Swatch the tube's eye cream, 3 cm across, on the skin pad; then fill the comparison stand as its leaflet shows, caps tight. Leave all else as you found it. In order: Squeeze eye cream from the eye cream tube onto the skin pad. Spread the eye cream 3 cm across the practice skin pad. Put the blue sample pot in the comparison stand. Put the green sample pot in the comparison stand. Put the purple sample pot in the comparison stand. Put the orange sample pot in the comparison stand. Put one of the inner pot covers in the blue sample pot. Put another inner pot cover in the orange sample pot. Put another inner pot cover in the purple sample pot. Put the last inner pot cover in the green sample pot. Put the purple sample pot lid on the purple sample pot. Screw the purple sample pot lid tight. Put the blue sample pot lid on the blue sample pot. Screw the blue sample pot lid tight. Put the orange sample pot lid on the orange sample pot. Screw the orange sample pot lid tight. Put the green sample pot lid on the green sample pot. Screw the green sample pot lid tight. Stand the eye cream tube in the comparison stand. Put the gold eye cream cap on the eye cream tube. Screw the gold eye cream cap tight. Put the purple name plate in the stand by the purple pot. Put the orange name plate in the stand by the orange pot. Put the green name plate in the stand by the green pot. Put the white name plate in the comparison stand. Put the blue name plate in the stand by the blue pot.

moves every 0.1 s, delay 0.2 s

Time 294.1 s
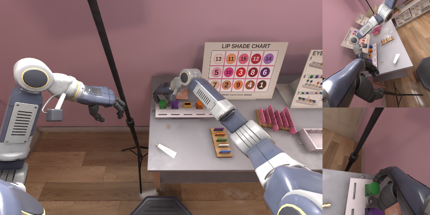C553 R506653370501600500405501532043t515518624i524575625m507576625r490541565l478539559e570603301 L460609319500600500406500465043t515482625i523424625m506424626r490460566l478461560e400608266 E500553

Rt500503500i500496500m500496500
Rt500503500i500496500m500496500
R501499499500501500500t500499500i500496500m500496500
R501499499t500503500i500499500m500499500
Rt501509498i499498499m500498499r500501498l500500498
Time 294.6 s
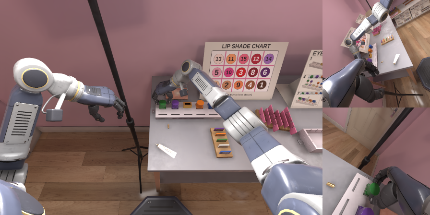C553 R506652370500600500400500507033t515523624i524570625m507570625r490540566l478539560e566599303 L460609319500600500406500465043t515482625i523424625m506424626r490460566l478461560e400608266 E500553

Rt501516497i499496499m499496498r500500497l501500497
Ri499494499m499495498
Ri499492499m500493498r500500497l501501497
Rm500492498r500500497
R501500499500511500500i499492498l501500498
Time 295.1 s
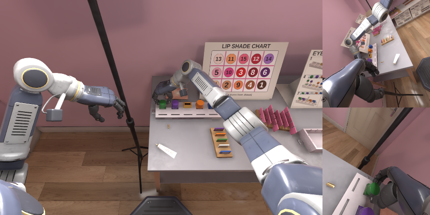C553 R506652370500600500400500508031t515525624i524571625m506571625r490540563l479539557e566600303 L460609319500600500406500465043t515482625i523424625m506424626r490460566l478461560e400608266 E500553

R501501499500530500500r500500497l500500498e521517484
R501500498501542500500
R501500498501544500500t501514497r500501497l500500498
R501500498500543500500
R501500499500543500500l500501498
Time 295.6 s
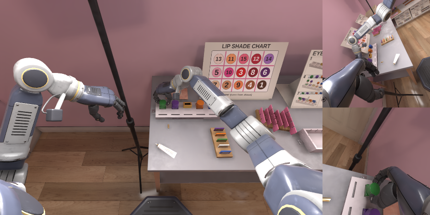C553 R506652370500600500414500552030t515525624i524570625m506570625r490540559l479540554e575608295 L460609319500600500406500465043t515482625i523424625m506424626r490460566l478461560e400608267 E500553

R500501499500544500500
R500501499500545500500r499501499
R500500499500546500500
R500500499500547500500
R501500499500548499500r500501499l500501499e465490513
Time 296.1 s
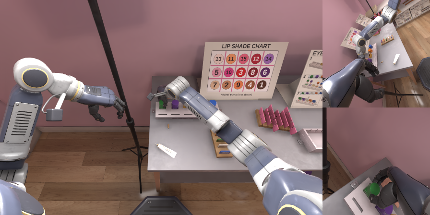C553 R506652370500600500481500598030t515525624i524570625m506570625r490541557l478541552e567614292 L460609319500600500406500465043t515482625i523424625m506424626r490460566l478461560e400608267 E500553

R501500499500548499500
R501500499500543499500t501510498i499495499m500495499
R500500499500524500500t500503500i500499500m500499500l500499501
Rt500499500i500501500m500501500r500499501
R502500498500497500500t500498500i500502500m500502500
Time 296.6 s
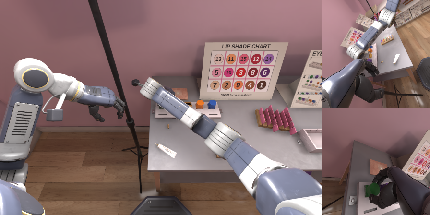C553 R506653370500600500560500580031t515524624i524570625m506570625r490542556l478542551e550608298 L460609319500600500406500465043t515482625i523424625m506424626r490460566l478461560e401608266 E500553

R502500498500490500500t500497500i500504500m500503500
R501499499500475500500t500495500i500505500m500504500
R501498499500462500500r500500503l501500502e534511491
R501499499500456500500i500502500r500499504l501499505
R501499499500454500500m500501500
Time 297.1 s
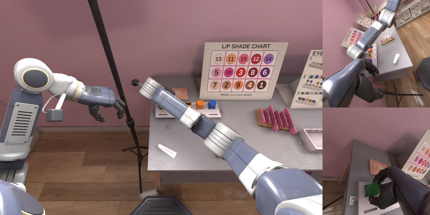C553 R506653370500600500538500593040t515520625i524575625m506574625r490541557l478541552e559612295 L460609319500600500406500465043t515482625i523424625m506424626r490460566l478461560e401608266 E500553

R501499499500454501500r500499505
R501499499500455501500r500500504l500500502e526495498
R501499500500456501500r500500504l500500502
R502499500500456501500
R501499500500456501500l500500501
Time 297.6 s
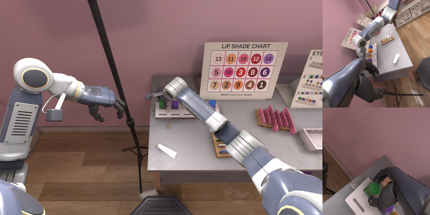C553 R506653370501600500454501589043t515518625i524576625m506576625r490540564l478540557e573612292 L460609319500600500406500465043t515482625i523424625m506424626r490460566l478461560e401608266 E500553

R501498500500457501500t500503500i500497500m500498500r500500501l501499501
R500498500500456501500t501505500i500498500
R500498500500457501500t500503500i500498500m500497500
R500498499500471501500t500505500i500495500m500495500
R500498499501487501500t500505500m500495500
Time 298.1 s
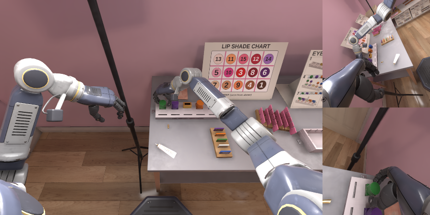C553 R506653370501600500403501526038t515521625i524574625m506574625r490540566l479539559e569601302 L460609319500600500406500465043t515482625i523424625m506424626r490460566l478461560e400608266 E500553

R501499499500497500500t500505500i500495500m500495500
R501499499500501500500t500503499i500499500m500499499
Rt501508498i499497499m500496498r500500498l500501499
Rt501514496i499495498m500494497r500500497l500500497
Rt501515497i499494499m500493498l501500497
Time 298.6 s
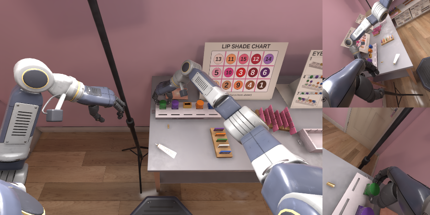C553 R506653370500600500400500508033t515523625i524570626m506571626r490540566l479539559e567599304 L460609319500600500406500465043t515482625i523424625m506424626r490460566l478461560e401608266 E500553

Rt501514497i499493499m500493498r500500497l501500497
R501499498500502500500r500500497l501501498
R501500498500517499500m500492498l500500498
R501500499500535499500r500500497l500500498e523519482
R501500498500543500500
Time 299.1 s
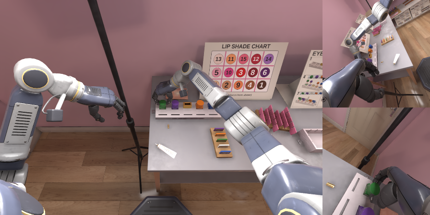C553 R506653370500600500401500513031t515525624i524570625m506570625r490540561l479540555e569601302 L460609319500600500406500465043t515482625i523424625m506424626r490460566l478461560e401608266 E500553

R501500498500543501500r500501497l500501498
R500500499500543501500
R500500499500543500500
R500500499500544499500r499501498l500501499
R500500499500545499500
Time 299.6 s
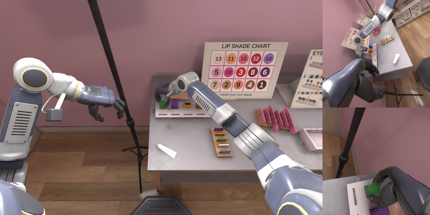C553 R506653370500600500440500580031t515525624i524570625m506570625r490541558l479540552e574611293 L460609319500600500406500465043t515482625i523424625m506424626r490460566l478461560e400608267 E500553

R501500499500547500500
R501500499500548500500r500502499l500501499e468495510
R501500499500548499500
R501500499500547499500
R500500499500538499500t500508498i500496499m500496499
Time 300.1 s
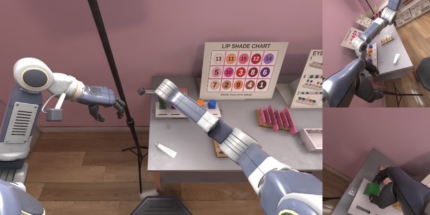C553 R506653370499600500522500597030t515525624i524570625m506570625r490542556l478542551e559611295 L460609319500600500406500465043t515482625i523424625m506424626r490460566l478461560e401608267 E500553

R500500499500519499500t500501500i500499500m500499500r500499500
R501499498500503500500t500499500i500502500m500502500
R502499498500496500500t501498500i500503500m500503500
R502499499500486500500t500497500i500504500m500504500
R501499499500470500500t500495500i500505500m500504500r500499502l500499502e529509494
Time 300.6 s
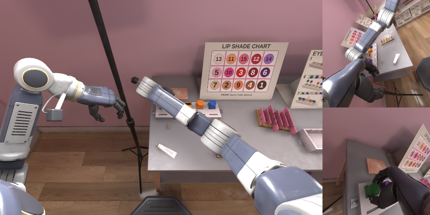C553 R506653370500600500560499580034t515523625i524571626m507572626r490542556l478542551e551608298 L460609319500600500406500465043t515482625i523424625m506424626r490460566l478461560e401608266 E500553

R501499499500459500500i500503500
R501499499500455500500r500499506l501498506
R501499499500454501500r500499504l501499503
R501499499500454501500e530499494
R501499499500454501500r500500502l500500502
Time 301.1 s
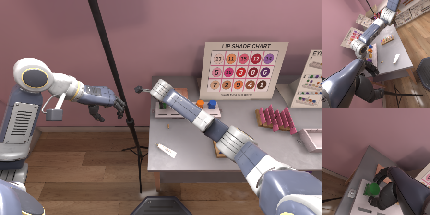C553 R505653370501600500499500600043t515518624i524576626m507576626r490541560l478540555e567613293 L460609319500600500406500465043t515482625i523424625m506424626r490460566l478461560e400608266 E500553

R501499499500455501500r500500502
R501499500500457501500r500500502
R501499500500457500500r500500502l500500502
R501498500500456500500t500502500i500499500m500499500r500500503l501499502
R501498500500455501500t500506499i500497499m500496499r500500501
